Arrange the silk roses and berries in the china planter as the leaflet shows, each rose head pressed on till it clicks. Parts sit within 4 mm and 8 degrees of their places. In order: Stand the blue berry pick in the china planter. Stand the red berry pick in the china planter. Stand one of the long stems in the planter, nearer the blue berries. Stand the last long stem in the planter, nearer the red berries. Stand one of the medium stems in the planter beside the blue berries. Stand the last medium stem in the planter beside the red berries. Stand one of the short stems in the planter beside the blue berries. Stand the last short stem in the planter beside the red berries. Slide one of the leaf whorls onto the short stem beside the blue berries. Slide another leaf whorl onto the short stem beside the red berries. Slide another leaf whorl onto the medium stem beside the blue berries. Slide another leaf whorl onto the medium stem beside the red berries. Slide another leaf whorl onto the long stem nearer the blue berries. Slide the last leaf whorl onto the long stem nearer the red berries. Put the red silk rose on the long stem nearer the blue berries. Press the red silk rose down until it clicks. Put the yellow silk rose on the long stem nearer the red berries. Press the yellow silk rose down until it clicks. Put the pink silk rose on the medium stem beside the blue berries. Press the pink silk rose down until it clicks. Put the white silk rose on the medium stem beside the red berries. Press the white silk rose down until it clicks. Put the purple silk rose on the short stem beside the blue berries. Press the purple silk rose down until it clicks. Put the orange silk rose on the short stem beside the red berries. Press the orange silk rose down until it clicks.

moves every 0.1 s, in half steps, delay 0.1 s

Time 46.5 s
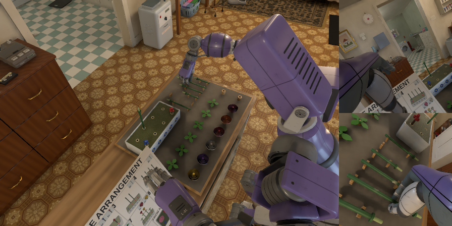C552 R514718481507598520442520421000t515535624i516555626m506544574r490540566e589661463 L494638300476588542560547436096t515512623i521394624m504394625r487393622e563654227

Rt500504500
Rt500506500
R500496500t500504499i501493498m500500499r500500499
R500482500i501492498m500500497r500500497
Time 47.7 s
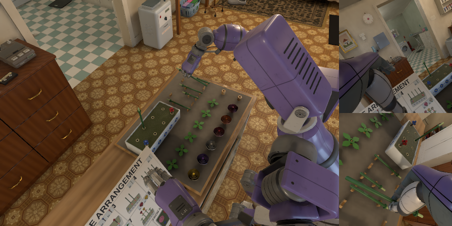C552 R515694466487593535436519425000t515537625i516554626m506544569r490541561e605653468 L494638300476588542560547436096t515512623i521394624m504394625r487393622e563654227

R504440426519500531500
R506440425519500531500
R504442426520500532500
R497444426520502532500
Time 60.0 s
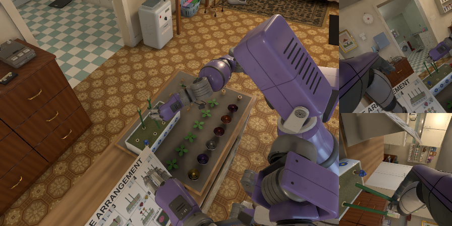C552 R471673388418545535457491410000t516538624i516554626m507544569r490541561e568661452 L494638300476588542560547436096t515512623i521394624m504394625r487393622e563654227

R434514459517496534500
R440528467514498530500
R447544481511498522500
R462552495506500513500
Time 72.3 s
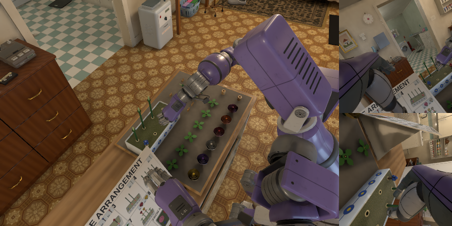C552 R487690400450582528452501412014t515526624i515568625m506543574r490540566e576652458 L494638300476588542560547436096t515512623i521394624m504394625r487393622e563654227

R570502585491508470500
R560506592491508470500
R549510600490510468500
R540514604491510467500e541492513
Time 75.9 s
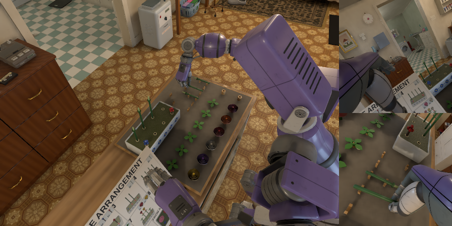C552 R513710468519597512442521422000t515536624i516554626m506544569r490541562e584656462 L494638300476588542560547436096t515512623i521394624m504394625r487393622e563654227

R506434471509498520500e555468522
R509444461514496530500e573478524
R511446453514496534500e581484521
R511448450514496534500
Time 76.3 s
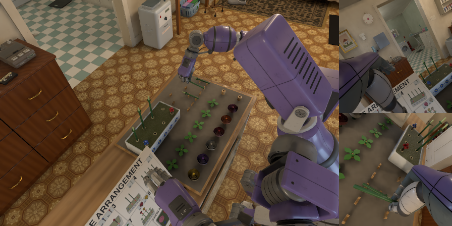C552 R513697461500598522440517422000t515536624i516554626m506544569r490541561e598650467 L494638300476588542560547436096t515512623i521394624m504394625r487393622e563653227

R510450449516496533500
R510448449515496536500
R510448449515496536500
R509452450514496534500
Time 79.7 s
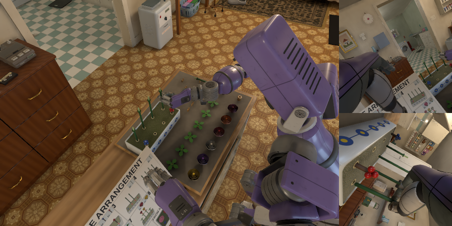C552 R480685424416512553446497416000t515537624i516554626m506544569r490541561e595676461 L494638300476588542560547436096t515512623i521394624m504394625r487393622e563654227

R500512500e502504499
hold
hold
hold
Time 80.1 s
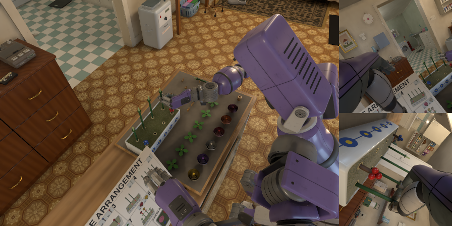C552 R480686424416512553446497416000t514537624i516554626m506544569r490541561e595677461 L494638300476588542560547436096t515512623i521394624m504394625r487393622e563654227

R500498500
R500494500
R500490500
R500488500
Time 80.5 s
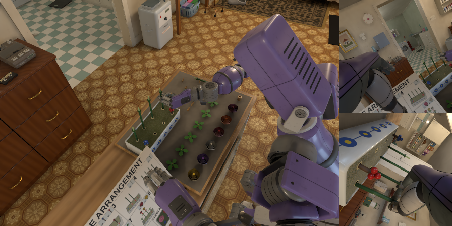C552 R480685424416512553446497416000t515537624i516554626m506544569r490541561e594676461 L494638300476588542560547436096t515512623i521394624m504394625r487393622e563654227

hold
hold
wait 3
R500500500497500502500
R500502500493500505500
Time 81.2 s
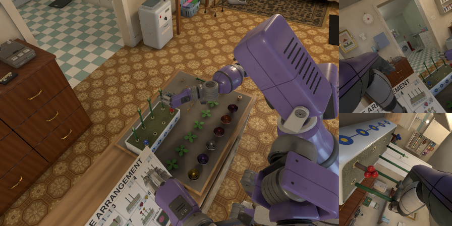C552 R480684424416512553446496416000t515537624i516554626m506544569r490541561e595676461 L494638300476588542560547436096t515512623i521394624m504394625r487393622e563654227

R500506500
R500508500
R500508500
R500510500
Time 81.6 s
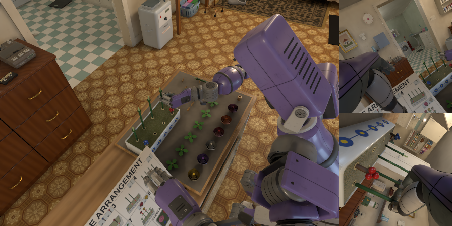C552 R480685424416512553446493416000t515537624i516554626m506544569r490541561e595678461 L494638300476588542560547436096t515512623i521394624m504394625r487393622e563654227

R500508500
hold
hold
hold
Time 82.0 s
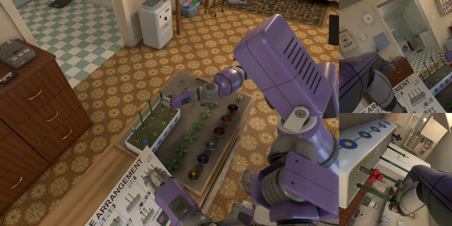C552 R480687424416512553446493416000t515537624i516554626m506544569r490541561e595679461 L494638300476588542560547436096t515512623i521394624m504394625r487393622e563654227

R500510500
R500520500
R500532500
R500538500
R500536500
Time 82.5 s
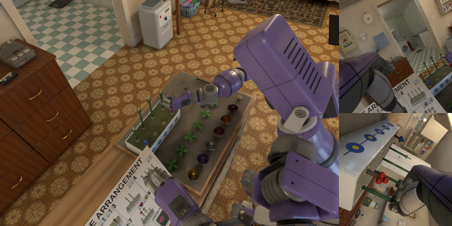C552 R480691424416512553446493416000t515537624i516554626m506544569r490541561e596681460 L494638300476588542560547436096t515512623i521394624m504394625r487393622e563654227

R500528500
R500516500
hold
hold
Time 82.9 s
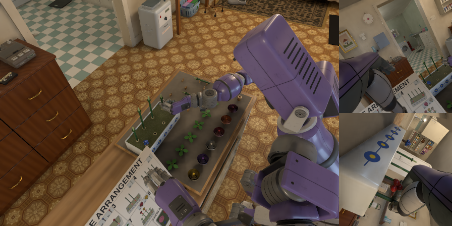C552 R480697424416512553446493416000t515537624i516554626m506544569r490541561e597686458 L494638300476588542560547436096t515512623i521394624m504394625r487393622e563654227

R502500499t501504499i500496499
Rt500501500i500499500
Rt500499500i500501500
R503498498t500499500
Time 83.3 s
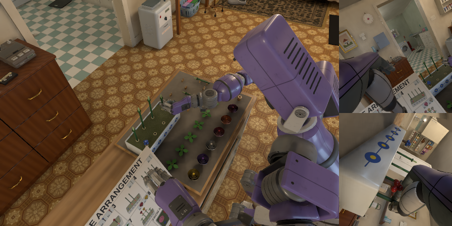C552 R481697424416512553446493416000t514536625i516555626m506544569r490541561e597685458 L494638300476588542560547436096t515512623i521394624m504394625r487393622e563654227

R517490490t500498500i500502500
R533480481t500498500i499503500
R547476484495500493500t500495499i499507499m500500501r500500501
R556478492492502486500t501490500i499511499m500500502r500499503e525454524
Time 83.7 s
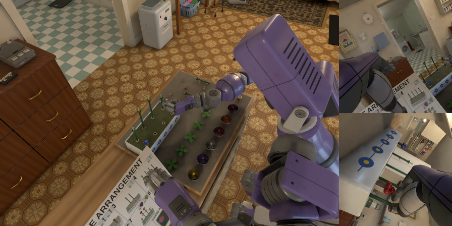C552 R485694421416512553446493416001t514534625i516557626m506544569r490541561e599685459 L494638300476588542560547436096t515512623i521394624m504394625r487393622e563654227

R552482505488502476500m500500502r500499504
R547488511485504469500t500495500m500500502
R543492516483504466500t500499500m500500502r500500502
R543494519483504466500m500500502
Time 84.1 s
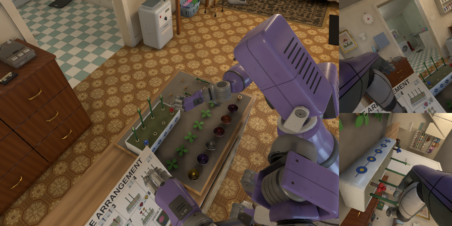C552 R497691423422535552443496418015t515526624i515567625m506544571r490540565e605671465 L494638300476588542560547436096t515512623i521394624m504394625r487393622e563654227

R543494523483504466500m500500502r500500501
R539496524484504467500m500500502
R534498527483504466500
R526500530483504466500
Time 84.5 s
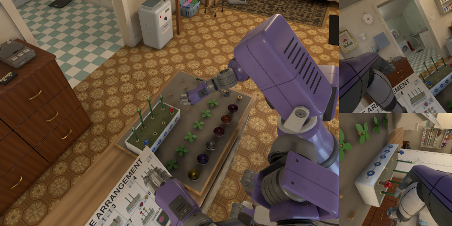C552 R506691428435558549440501420015t515526624i515568625m506543574r490540566e611660468 L494638300476588542560547436096t515512623i521394624m504394625r487393622e563654227

R520502535483504466500
R514504537485504464500
R508506539483504466500
R502508538483504466500
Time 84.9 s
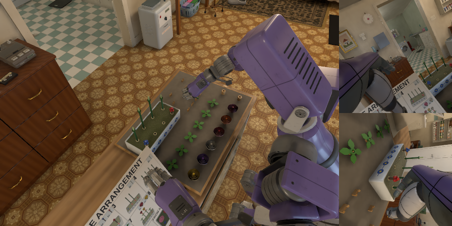C552 R510693434451576544439506421015t515526624i515568625m506543574r490540566e612655468 L494638300476588542560547436096t515512623i521394624m504394625r487393622e563654227

R499510540483504466500
R494510543483504466500
R491512546483506466500e458488496
R486512546483506466500e451490493
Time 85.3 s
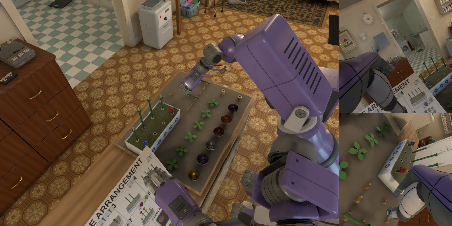C552 R511695443473590534439511422015t515526624i515568625m506543574r490540566e607653468 L494638300476588542560547436096t515512623i521394624m504394625r487393622e563653227

R486514549486504466500e447494491
R484518550486504466500
R485520548486504466500
R484522543484504467500
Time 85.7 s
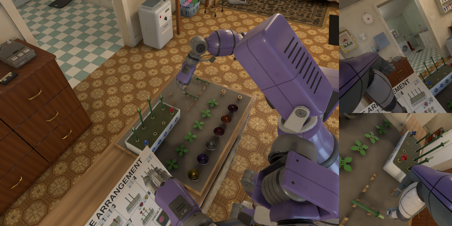C552 R508699454501598522441518422015t515526624i515568625m506543574r490540566e592652465 L494638300476588542560547436096t515512623i521394624m504394625r487393622e563653226

R487536536487504475500
R490550531492504481500
R497554520497502490500
R499548508
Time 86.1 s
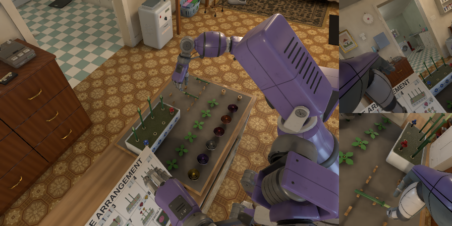C552 R507709460516598514442521421015t515526624i515568625m506543574r490540566e582655461 L494638300476588542560547436096t515512623i521394624m504394625r487393622e563653226

R500530503
hold
hold
R500500500
R500502500t500503500i500497500
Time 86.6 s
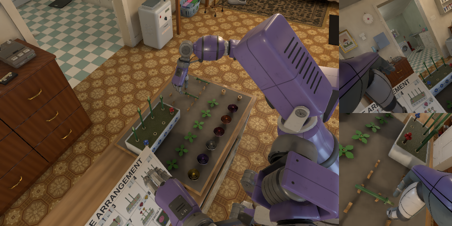C552 R507712460516598515442521421015t515526624i515568625m506543574r490540566e582657461 L494638300476588542560547436096t515512623i521394624m504394625r487393622e563653226

R500514500t500505500i500495500
R500524500t500505500
R500526500t500505500i500495500e500502500
R500518500t500504500i501495500e500502500
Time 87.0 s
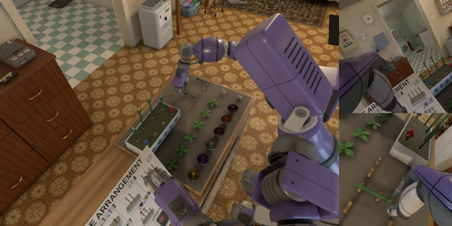C552 R507716460516598515442521421007t515531624i515563625m506543574r490540566e582658461 L494638300476588542560547436096t515512623i521394624m504394625r487393622e563653226

R500510500t500504500i501495500e500504500
Rt500505500i501495500
Rt500505500i500495500
Rt500505500i500495500
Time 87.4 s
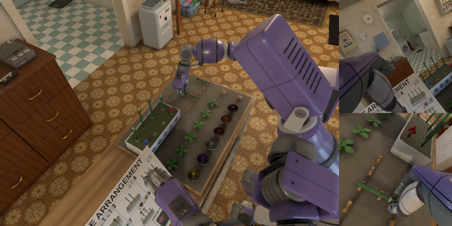C552 R507718460516598515442521422000t515535625i516558626m506544574r490540566e582659461 L494638300476588542560547436096t515512623i521394624m504394625r487393622e563654227

Rt500505500i501495500
Rt500502500i501496500
Rt500504498i501495498m500500499r500500499
Rm500500497r500500497
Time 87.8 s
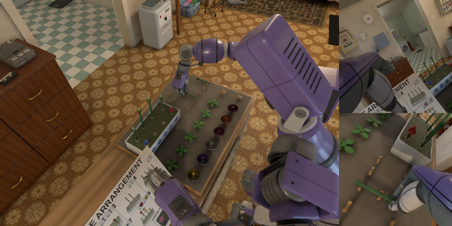C552 R507718460516598515442521422000t515538625i517555627m506544574r490540566e582659461 L494638300476588542560547436096t515512623i521394624m504394625r487393622e563654227

Rt501508498i501493498
R500498500m500500497r500500497
R500482500m500500497r500501498
R499462498
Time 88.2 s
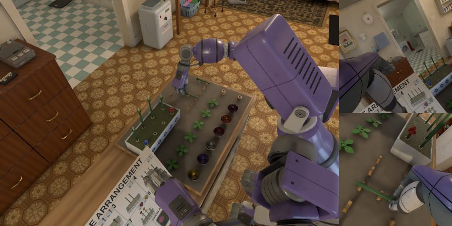C552 R507717460516598515442521422000t515539625i517554626m506544571r490540562e582659461 L494638300476588542560547436096t515512623i521394624m504394625r487393622e563654227

R499442488502500503500
R501432477504500509500
R499432461511500519500
R502440447517500527500e551470520
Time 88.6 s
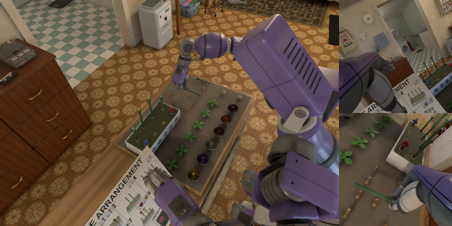C552 R506703456509598519440520422000t515539625i517554626m506544569r490541561e587653463 L494638300476588542560547436096t515512623i521394624m504394625r487393622e563654227

R502444437520500532500
R501446433519500533500
R500446431519500533500
R500448431518500532500
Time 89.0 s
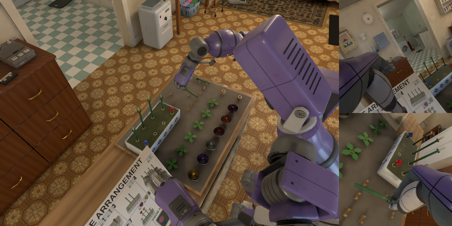C552 R506693444488594532436518425000t515539625i517554626m506544569r490541561e595649466 L494638300476588542560547436096t515512623i521394624m504394625r487393622e563654227

R500448431519500533500
R501448433519500533500
R497452431519500533500
R489456429519498531500e475484493
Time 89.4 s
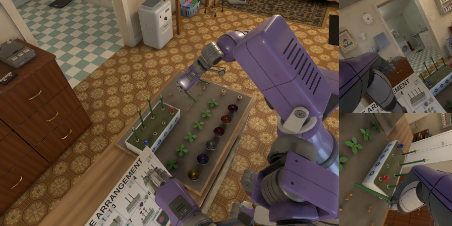C552 R505681431467583545432512428000t515539625i517554626m506544569r490541561e598646466 L494638300476588542560547436096t515512623i521394624m504394625r487393622e563654227

R479466429520500532500e459484487
R472476429520500532500
R468486434520500532500
R464492439520500532500
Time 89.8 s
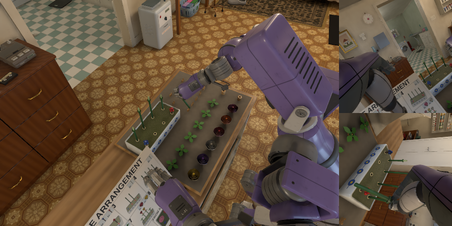C552 R499674414447563557430506429000t515539625i517554626m506544569r490541561e586644463 L494638300476588542560547436096t515512623i521394624m504394625r487393622e563653226

R460496440520500532500
R456500438522500534500
R452504436520500535500e421526451
R448506437520500535500
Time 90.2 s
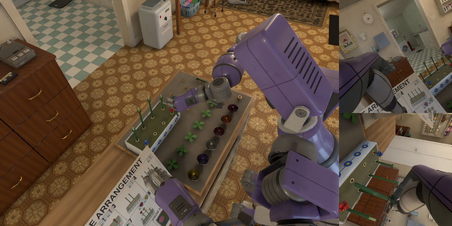C552 R490673403437543564429500430000t515539625i517554626m506544569r490541561e574648457 L494638300476588542560547436096t515512623i521394624m504394625r487393622e563653226

R446508438520498532500
R446514438520498532500
R451526451518500529500e447534447
R456542465513500522500
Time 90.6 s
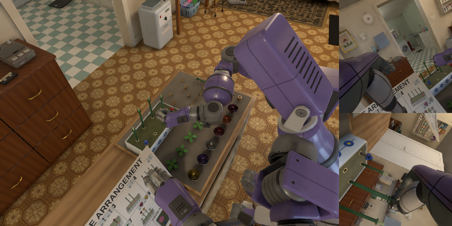C552 R479674391429518568430493429000t515539625i517554626m506544569r490541561e559655445 L494638300476588542560547436096t515512623i521394624m504394625r487393622e563653226

R468548486508500511500
R479548498
R491530504
hold
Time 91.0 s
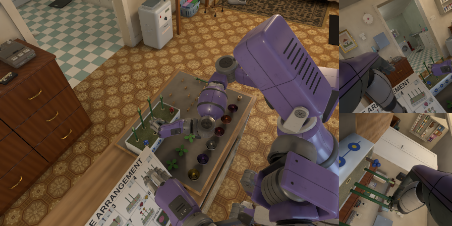C552 R472683388429509569430492429000t515539625i517554626m506544569r490541561e554663438 L494638300476588542560547436096t515512623i521394624m504394625r487393622e563654227

hold
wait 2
R501506502500500503500
R501510502501500504500
R500508500501500504500
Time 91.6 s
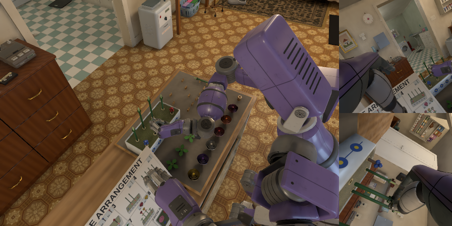C552 R473684388428508569430491429000t515539625i517554626m506544569r490541561e554664438 L494638300476588542560547436096t515512623i521394624m504394625r487393622e563654227

hold
R500500500
hold
hold
hold
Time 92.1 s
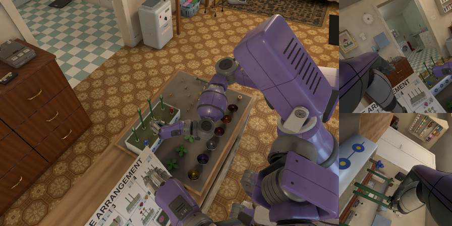C552 R473685388428507569430490429000t515539625i517554626m506544569r490541561e554665438 L494638300476588542560547436096t515512623i521394624m504394625r487393622e563654227

R498502501
R498508501
R500514500
R500510500502500499500
hold
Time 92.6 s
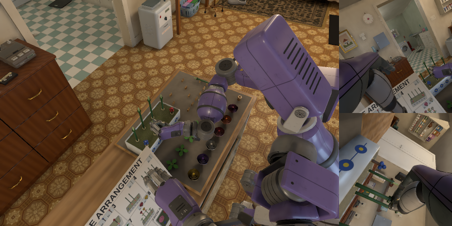C552 R472687388428507569430490429000t515539625i517554626m506544569r490541561e554666438 L494638300476588542560547436096t515512623i521394624m504394625r487393622e563654227

hold
hold
R500508500
R500520500e499506496
R502532499e500510497
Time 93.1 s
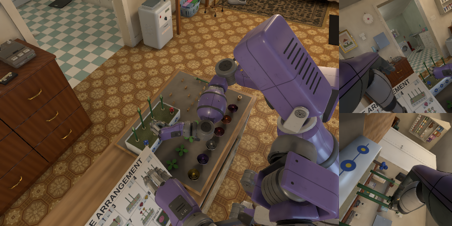C552 R472688388428507569430491429000t515539625i517554626m506544569r490541561e554666438 L494638300476588542560547436096t515512623i521394624m504394625r487393622e563654227

R502538499
R500536500
R500528500
R500516500
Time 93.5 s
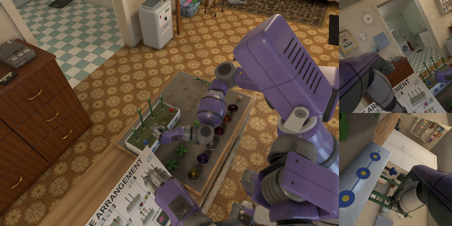C552 R472695388428507569430491429000t515539625i517554626m506544569r490541561e555670437 L494638300476588542560547436096t515512623i521394624m504394625r487393622e563654227

R500506500
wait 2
Rt501503499i500496499
Rt501500500i500499500
R502500499t500499500i500501500
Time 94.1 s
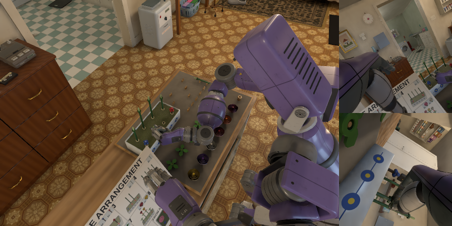C552 R473696388428507569430491429000t515538625i516555627m506544569r490541561e555671436 L494638300476588542560547436096t515512623i521394624m504394625r487393622e563654227

R503498498t500499500i500502500
R515490487t500498500i500503500
R529480479499500498500t500498500i499505500
R546476489494500492500t500493499i499512499m500500502r500500502e505484514
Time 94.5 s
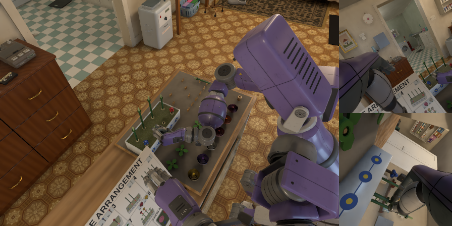C552 R476694386428508569430491429000t515535625i517554626m506544569r490541561e555671436 L494638300476588542560547436096t515512623i521394624m504394625r487393622e563654227

R558478516488500484500t500489499i498516499m500500504r500499503e522472538
R561484548485500476500t500491499i499512498m500500504r500499503
R558490572484500470500i499506499r500499503
R556494583481500467500t500499500m500500502e583460579
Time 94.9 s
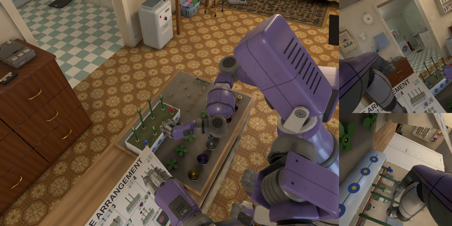C552 R488692394431526567430496429015t515526624i515568625m506544573r490540565e564665448 L494638300476588542560547436096t515512623i521394624m504394625r487393622e563654227

R556494583480500468500e592450574
R557492584478502466500
R557492584478502466500
R555494588478500466500
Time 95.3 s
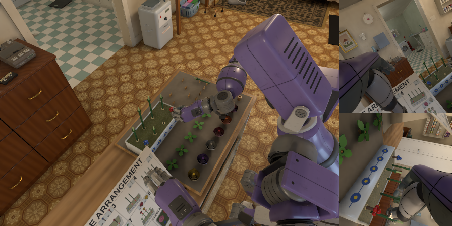C552 R499691409439548563429501429015t515526624i515568625m506543574r490540566e579657459 L494638300476588542560547436096t515512623i521394624m504394625r487393622e563653227

R549498590480500468500
R545500595481500467500e608458524
R537504594482500468500e591462514
R530504591480500468500e568474506
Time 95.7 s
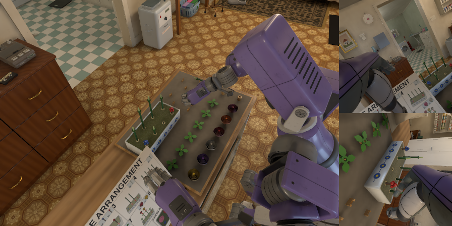C552 R510692428452569554431508428015t515526624i515568625m506543574r490540566e603648467 L494638300476588542560547436096t515512623i521394624m504394625r487393622e563654227

R524506589478502466500
R519510589478502466500
R519512592480500468500
R517514596480500468500
